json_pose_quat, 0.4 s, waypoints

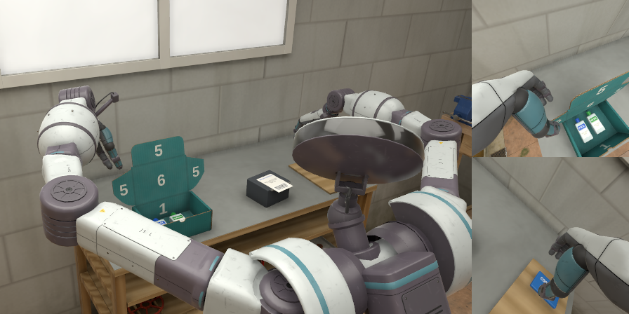R 923 -598 947, 2 -6 -100, 99 17 1, 80, tips 22 8 153, 30 108 155, 5 108 154. L 925 214 1053, -36 -33 -87, -93 11 35, 55, tips 21 -21 153, 30 -95 155, 6 -96 155. Base. Camera -423 693 1784, 73 -51 -45, -55 -83 5
{"right": {"position": [0.923, -0.598, 0.947], "rotation": [0.028, 0.646, 0.763, -0.015], "gripper": 0.080, "thumb": [0.022, 0.008, 0.153], "index": [0.030, 0.108, 0.155], "middle": [0.005, 0.108, 0.154]}, "left": {"position": [0.925, 0.214, 1.053], "rotation": [0.256, 0.668, -0.698, -0.005], "gripper": 0.055, "thumb": [0.021, -0.021, 0.153], "index": [0.030, -0.095, 0.155], "middle": [0.006, -0.096, 0.155]}, "base": [0.000, 0.000, 0.000]}

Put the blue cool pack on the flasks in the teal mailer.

{"right": {"position": [0.929, -0.658, 0.909], "rotation": [0.027, 0.718, 0.695, -0.016]}, "left": {"rotation": [0.257, 0.668, -0.698, -0.006], "index": [0.030, -0.096, 0.155]}}
